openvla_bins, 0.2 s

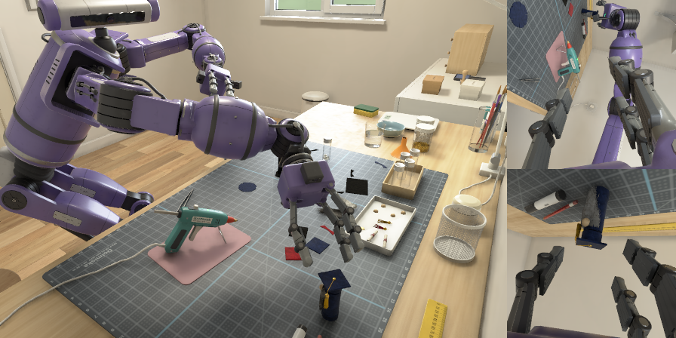R 131 143 610, 23 83 -51, 97 -14 21, 72. L -110 -206 1063, 14 63 -76, 43 -73 -53, 56. Camera 536, -2 -88 -47

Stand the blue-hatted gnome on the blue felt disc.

128 145 130 128 128 128 128 128 128 128 128 128 128 111
